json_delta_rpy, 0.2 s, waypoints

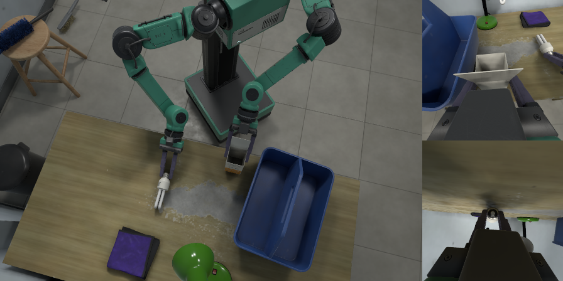R 380 -551 24, 61 -60 -52, 71 71 0, 25. L 472 -306 120, 55 -56 -61, -71 -70 0, 62. Camera 643 -511 1130, -25 15 -96, 52 86 0

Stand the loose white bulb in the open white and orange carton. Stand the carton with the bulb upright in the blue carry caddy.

{"right": {"position": {"x": -0.2, "y": 0.5, "z": 3.7}, "rotation": {"roll": -0.1, "pitch": 0.3, "yaw": 0.0}, "grip": 0.29}, "left": {"position": {"x": 0.6, "y": 0.3, "z": 0.3}, "rotation": {"roll": 0.3, "pitch": 0.3, "yaw": 0.3}, "grip": 0.74}}
